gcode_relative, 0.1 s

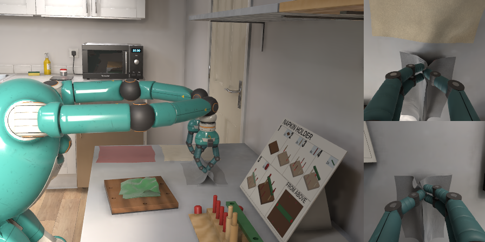R 675 -99 56, 0 -1 -100, -100 4 0, 0, tips 0 -7 145, 12 6 147, -12 6 146. L 685 94 57, 0 1 -100, 100 -3 0, 0, tips 0 7 145, 12 -8 146, -12 -6 147. Base. Camera 310 -1509 559, 18 96 -22, 98 -18 3

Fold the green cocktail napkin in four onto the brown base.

T1 G91 G1 X0.0 Y0.0 Z0.0 A0.0 B0.0 C0.0 S0.4
